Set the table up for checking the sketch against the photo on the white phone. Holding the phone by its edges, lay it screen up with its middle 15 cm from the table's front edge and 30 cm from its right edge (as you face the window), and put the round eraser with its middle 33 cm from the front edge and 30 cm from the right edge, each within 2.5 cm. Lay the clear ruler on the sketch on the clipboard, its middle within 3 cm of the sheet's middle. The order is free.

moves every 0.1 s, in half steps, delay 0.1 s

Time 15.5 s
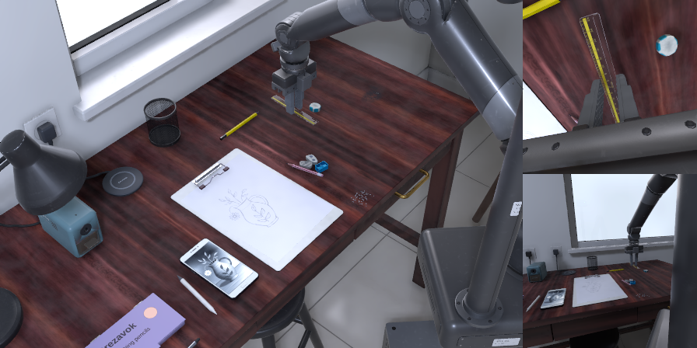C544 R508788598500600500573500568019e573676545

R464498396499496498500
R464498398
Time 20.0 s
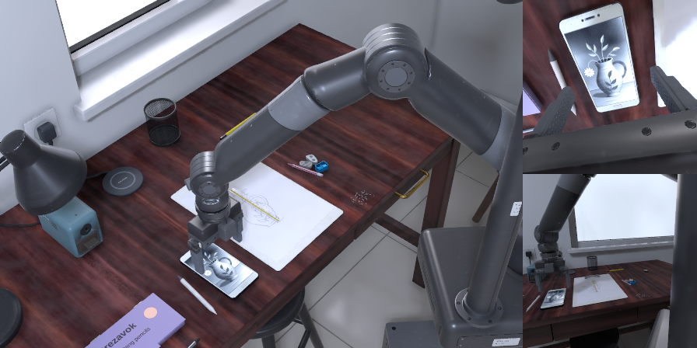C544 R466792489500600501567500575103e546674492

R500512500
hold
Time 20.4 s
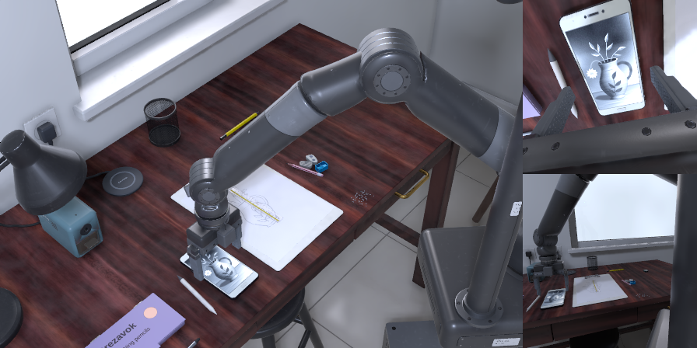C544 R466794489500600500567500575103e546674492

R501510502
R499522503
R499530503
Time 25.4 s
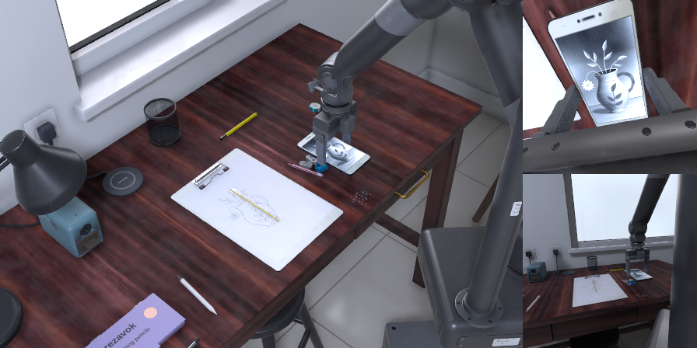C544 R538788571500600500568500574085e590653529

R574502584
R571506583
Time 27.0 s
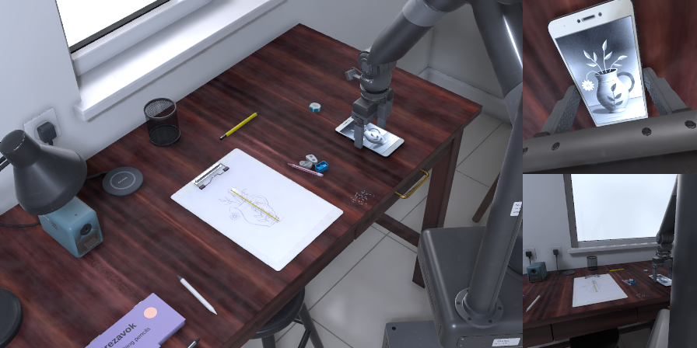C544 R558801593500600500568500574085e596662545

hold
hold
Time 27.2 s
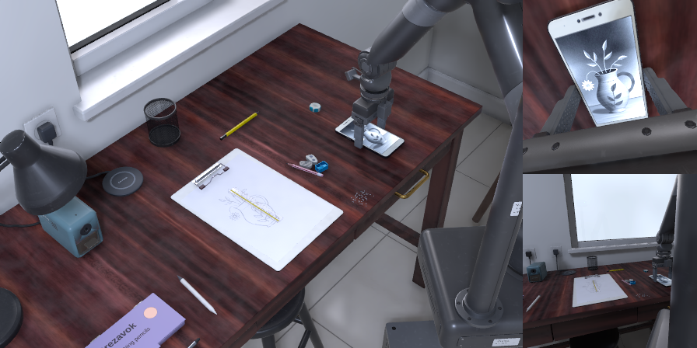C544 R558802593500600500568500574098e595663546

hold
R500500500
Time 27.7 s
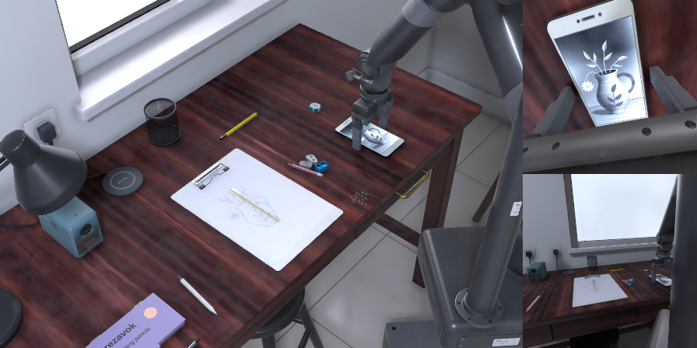C544 R558801593500600500568500574101e596662545

R501462497
R504444494
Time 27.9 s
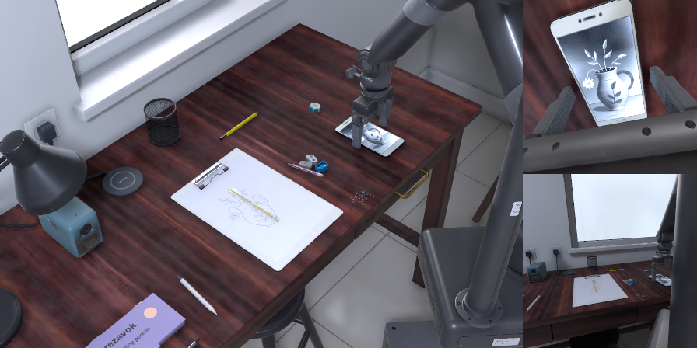C544 R558798593500600500568500574101e597660544

R508428486500500500509
R513416478
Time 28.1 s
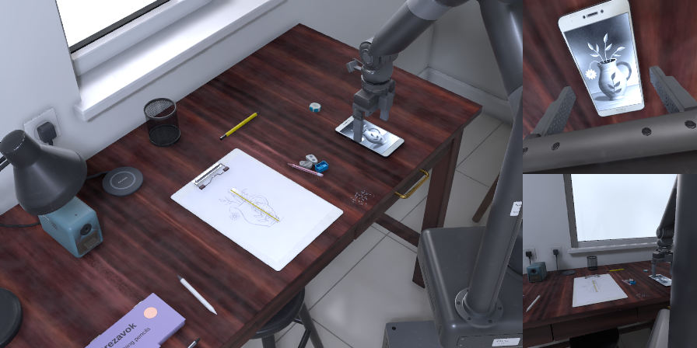C544 R559790592500600500568500574101e600656539

R517416472
R521424469
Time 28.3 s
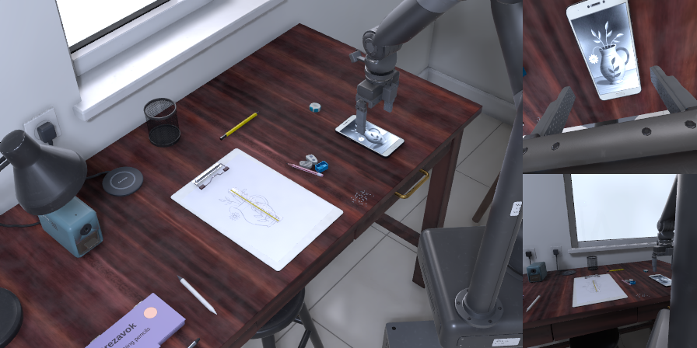C544 R561781589500600500568500574110e603651533

R519440470
R516452475
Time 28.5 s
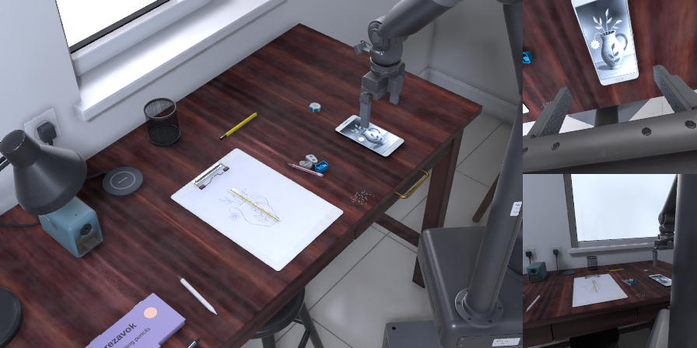C544 R563775586500600500568500574110e606647527

R512466481
R510476486
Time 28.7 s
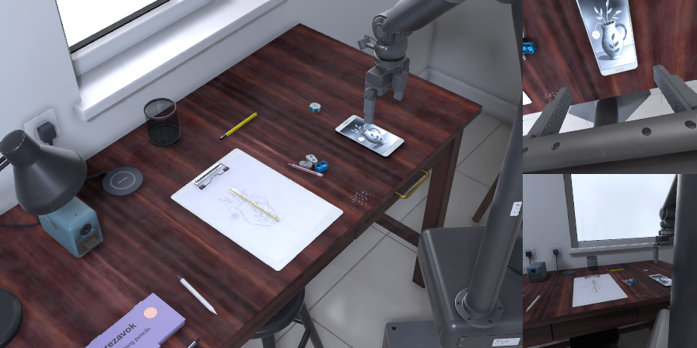C544 R564771583500600500568500574110e608645523

R505488492
hold
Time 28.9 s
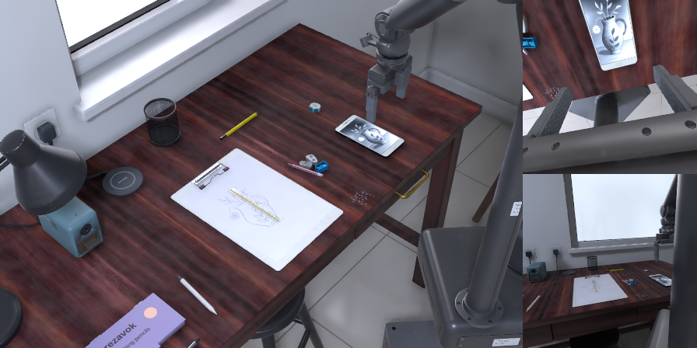C544 R565769582500600500568500574110e609644522

R500498500
hold
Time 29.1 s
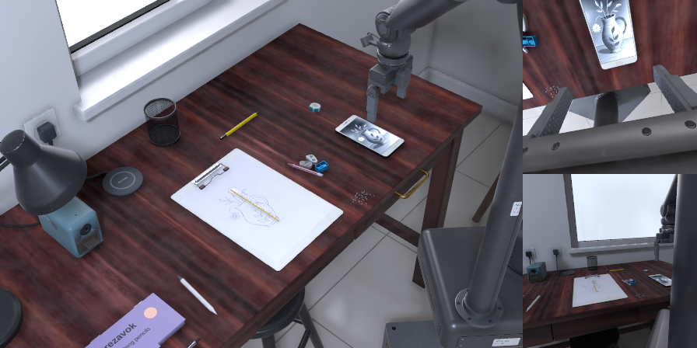C544 R565769582500600500568500574110e609644522

hold
hold
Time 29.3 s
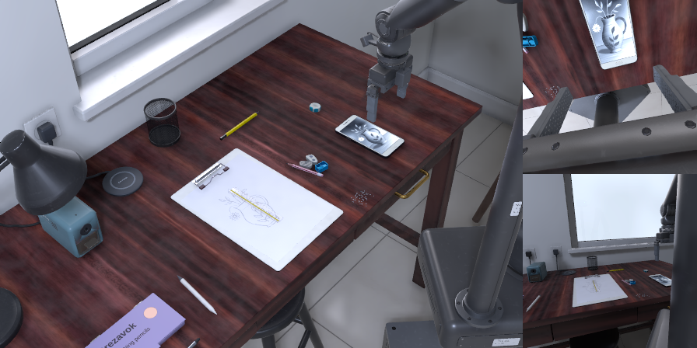C544 R565769582500600500568500574110e609644522

hold
hold
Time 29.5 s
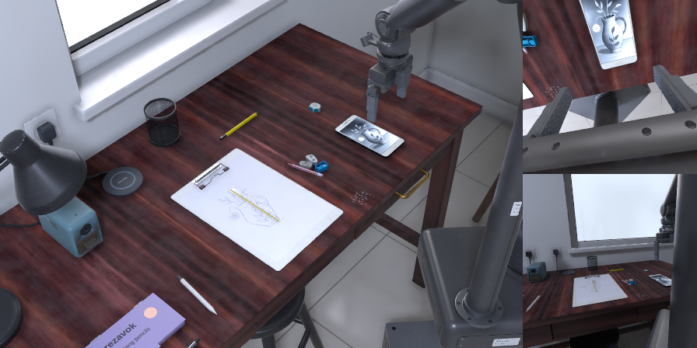C544 R565769582500600500568500574110e609644522

hold
hold
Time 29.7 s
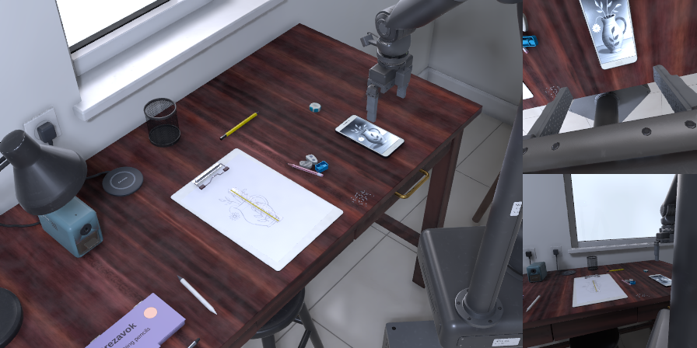C544 R565769582500600500568500574110e609644522

done
